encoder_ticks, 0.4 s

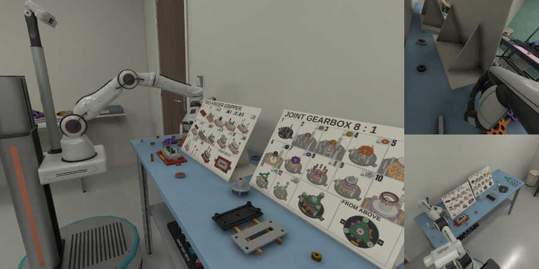R joints 2 46 63 -69 112 105, 698 -161 26, 13 -12 -98, -71 -71 0, 0, tips 25 50 154, 26 79 157, 9 62 91, -14 58 81, -31 59 73. Torso joints 417. Base. Camera 160 -1260 387, 43 86 -26, 89 -45 -1
2066,2569,2765,1263,3324,3244,0,25,50,154,26,79,157,9,62,91,-14,58,81,-31,59,73,417,0,0,2048

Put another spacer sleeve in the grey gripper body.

2004,2395,2941,1273,3205,3183,0,25,55,152,27,73,154,9,63,89,-14,60,79,-30,58,73,417,0,0,2048
